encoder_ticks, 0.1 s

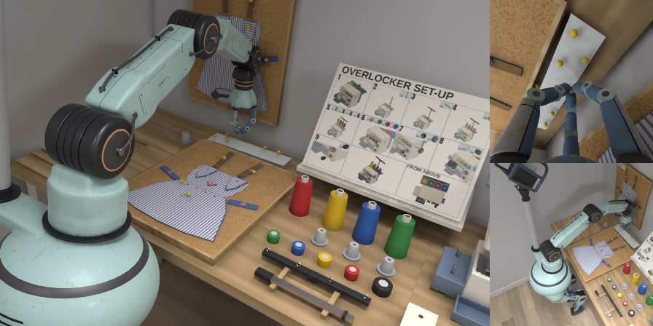R joints -5 55 53 -1 63 7, 649 61 47, 1 0 -100, 100 -3 1, 5, tips 0 -10 146, 10 5 146, -9 4 146. Torso joints 262. Base. Camera -525 -574 668, 78 40 -49, 50 -86 9
1988,2671,2655,2036,2761,2129,5,0,-10,146,10,5,146,-9,4,146,262,0,0,2048

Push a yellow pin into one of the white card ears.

1988,2639,2712,2036,2736,2130,0,0,-3,142,0,0,140,1,-1,141,262,0,0,2048
